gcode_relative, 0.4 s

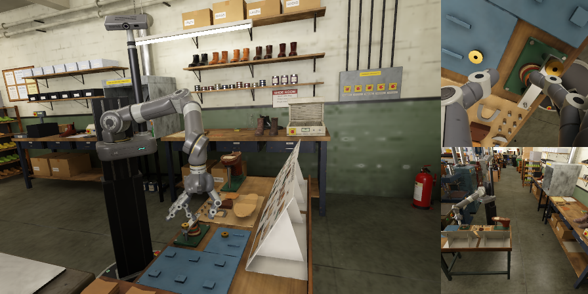R 651 195 915, 0 0 -100, -44 -90 0, 43, tips 0 -34 176, 30 125 157, 0 32 178, -30 125 157. Base. Camera 1471 -145 1367, -86 46 -21, 49 87 -7

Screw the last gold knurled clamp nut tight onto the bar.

G91 G1 X18.8 Y43.2 Z-21.2 A0.2 B0.1 C43.8 S43.3
